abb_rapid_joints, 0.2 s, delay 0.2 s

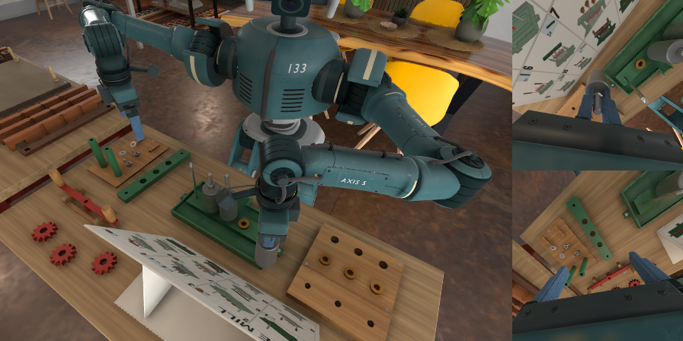R joints 142 78 -123 131 -70 97 -96, 310 -308 1028, 0 0 -100, 54 84 0, 110. L joints 92 36 -82 102 93 -98 -4, 451 132 985, 1 0 -100, -94 -33 -1, 16. Torso joints 358. Base. Camera 740 201 1475, -66 -24 -72, -38 92 5
T_ROB_R: MoveAbsJ [142.5,77.6,-123.3,130.8,-70.2,97.2,-95.7], vmax, fine, tool0;
T_ROB_R: g_MoveTo 110.0;
T_ROB_L: MoveAbsJ [92.4,36.1,-81.9,102.2,93.3,-98.4,-4.4], vmax, fine, tool0;
T_ROB_L: g_MoveTo 15.8;
Set_torso [357.6];
Set_base [0.0,0.0,0.0];

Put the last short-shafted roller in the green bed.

T_ROB_R: MoveAbsJ [142.9,77.7,-123.7,130.9,-70.2,97.2,-95.7], vmax, fine, tool0;
T_ROB_L: MoveAbsJ [92.4,29.6,-81.7,107.6,94.2,-98.0,8.6], vmax, fine, tool0;
T_ROB_L: g_MoveTo 0.0;
Set_base [-0.2,0.0,0.0];
